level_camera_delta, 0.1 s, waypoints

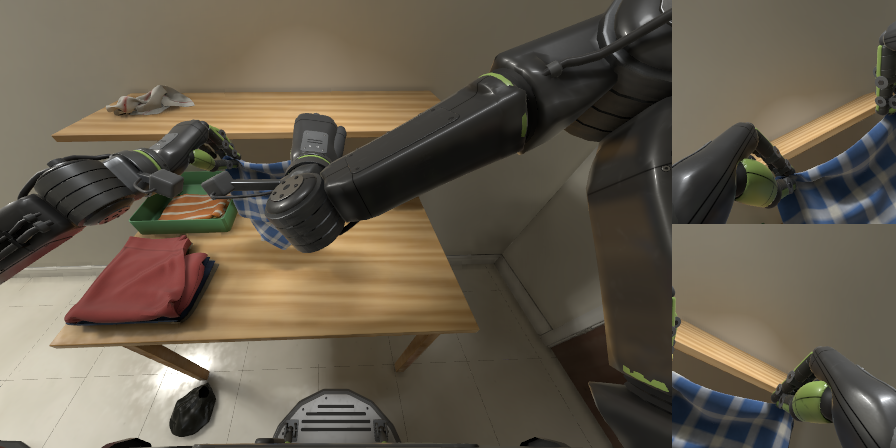R -48 206 386, -7 65 75, 10 -75 66, 0, tips 12 46 124, 21 47 125, 3 56 126, -12 47 122, -28 49 109. L -207 231 410, 37 69 62, -9 69 -72, 0, tips 14 -36 125, 20 -50 125, 5 -53 124, -12 -47 121, -28 -49 109. Base. Head 0 46. Camera 604, 0 72 70, 100 0 0

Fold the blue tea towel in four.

R513487498502503497500t507528486i497484492m501490495r500501500l500500500 L511501499502499502500t505469487i500517493m500504498r500500500l500499500 B499499500
